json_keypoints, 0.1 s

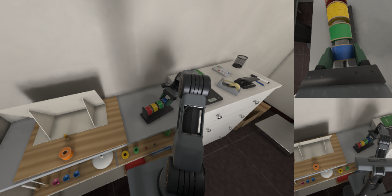R 499 -139 83, -18 62 -77, 96 28 0, 57. Base. Camera 18 142 658, 67 -21 -71, -30 -95 0
{"arm": {"points": [520.7, -212.9, 174.6, 462.0, -149.7, 82.9, 535.6, -128.2, 82.6]}, "base": [0.0, 0.0, 0.000]}

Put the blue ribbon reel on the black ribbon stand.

{"arm": {"points": [520.7, -212.8, 174.4, 455.2, -151.3, 82.9, 542.2, -125.8, 82.6]}}
